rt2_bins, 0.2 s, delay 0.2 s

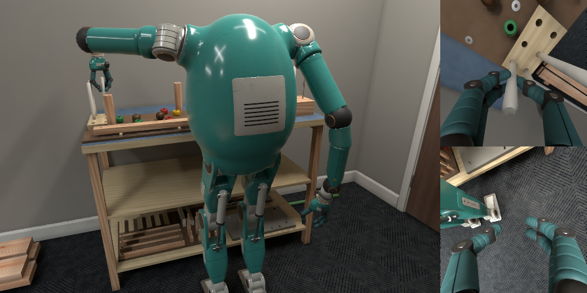R -99 -324 413, 30 13 -94, -24 -95 -21, 39, tips 0 -29 145, 12 28 147, -12 28 147. L 516 500 969, 0 0 -100, -49 87 0, 5, tips 0 12 145, 12 -12 147, -12 -9 146. Base. Camera -1058 403 1237, 89 -28 -37, -31 -95 -1

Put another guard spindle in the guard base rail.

0 128 128 128 128 128 128 175 128 128 128 128 128 128 128 128 128 122 100 146 128 128 104 255 128 127 128 128 128 128 128 128 128 128 128 128
